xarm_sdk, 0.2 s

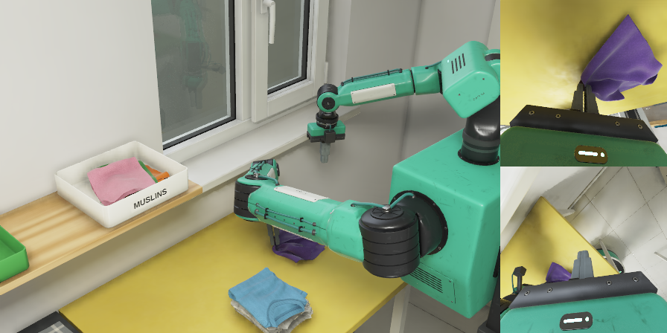R 682 -257 957, 0 1 -100, -49 -87 -1, 0. L 609 27 810, -46 21 -86, -66 -74 16, 4. Base. Camera -458 1077 1907, 65 -58 -49, -67 -75 0
right.set_servo_cartesian([681.5, -257.0, 956.5, -179.6, 0.0, -29.5])
right.set_gripper_position(0)
left.set_servo_cartesian([608.9, 27.1, 810.0, 169.3, 28.5, -46.9])
left.set_gripper_position(28)
base.move(0.0, 0.0, 0.0)

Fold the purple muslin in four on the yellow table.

right.set_servo_cartesian([681.5, -257.1, 956.5, -179.6, 0.0, -29.5])
right.set_gripper_position(3)
left.set_servo_cartesian([612.6, 33.1, 805.0, 168.9, 27.8, -47.2])
left.set_gripper_position(40)
base.move(-0.1, 0.0, 0.0)
